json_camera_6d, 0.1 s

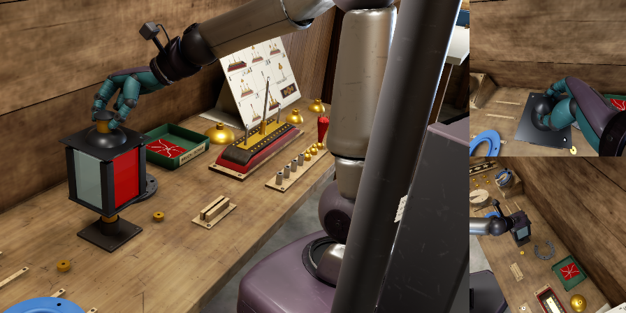R -250 -72 953, -47 88 -7, -75 -36 56, 26, tips 15 22 124, 24 63 126, 6 63 125, -10 43 56, -22 42 51. Camera 665, 8 -88 -46
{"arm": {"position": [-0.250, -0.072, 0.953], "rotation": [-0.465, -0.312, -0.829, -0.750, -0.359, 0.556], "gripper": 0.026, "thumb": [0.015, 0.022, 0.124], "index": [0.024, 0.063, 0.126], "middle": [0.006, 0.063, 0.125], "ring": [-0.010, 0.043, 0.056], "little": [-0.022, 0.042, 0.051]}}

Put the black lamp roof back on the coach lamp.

{"arm": {"position": [-0.251, -0.067, 0.955], "rotation": [-0.470, -0.313, -0.825, -0.746, -0.360, 0.561], "gripper": 0.011, "thumb": [0.018, 0.041, 0.120], "index": [0.023, 0.053, 0.123], "middle": [0.005, 0.054, 0.122], "ring": [-0.010, 0.043, 0.056], "little": [-0.021, 0.042, 0.050]}}
